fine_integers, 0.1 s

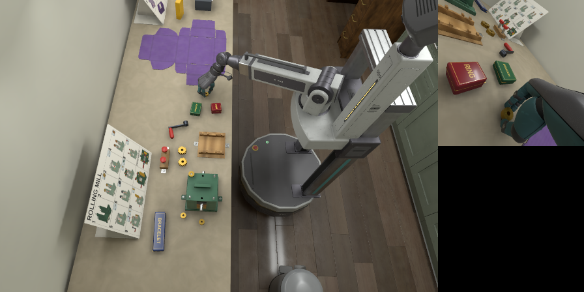R 581 -179 19, 0 -1 -100, 86 51 0, 22, tips 15 27 122, 24 63 123, 7 66 123, -9 31 78, -18 32 70. Base. Camera 623 869 1370, -7 -47 -88, -100 3 6
58131,-17931,1913,15490,27272,-58,2193,1499,2748,12198,2389,6328,12297,653,6554,12315,-911,3139,7823,-1843,3220,7015,0,0,0

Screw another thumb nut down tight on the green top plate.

58129,-17930,1904,15491,27273,-58,512,1599,3649,11998,2289,6228,12296,653,6154,12215,-811,3039,7523,-1743,3220,6915,2,5,0
